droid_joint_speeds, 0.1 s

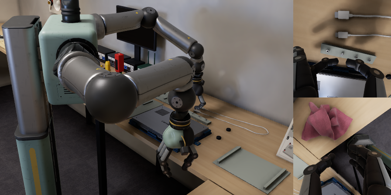R joints 138 78 -136 134 -85 6 -37, 356 -378 951, 0 -1 -100, -100 0 0, 36, tips 0 -28 145, 23 26 146, 0 26 147, -23 26 147. L joints 99 27 -126 77 -60 14 -89, 615 231 827, 1 0 -100, 64 -77 0, 16, tips 0 18 129, 23 -99 132, 0 -16 130, -23 -101 131. Torso joints 718. Base. Camera 123 -1101 1532, 17 89 -42, 98 -17 2

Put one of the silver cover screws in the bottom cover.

[0.00, 0.00, 0.00, -0.01, 0.00, 0.00, 0.00, 0.72, 0.000, 0.000, 0.000, 0.000, 0.000, 0.000, 0.000, 0.000, 0.000, 0.000, 0.000, 0.000, -0.09, -0.02, -0.02, -0.06, 0.06, -0.03, -0.02, 0.87, 0.000, 0.000, 0.000, 0.000, 0.000, 0.000, 0.000, 0.000, 0.000, 0.000, 0.000, 0.000, 0.000, 0.000, 0.000, 0.00]
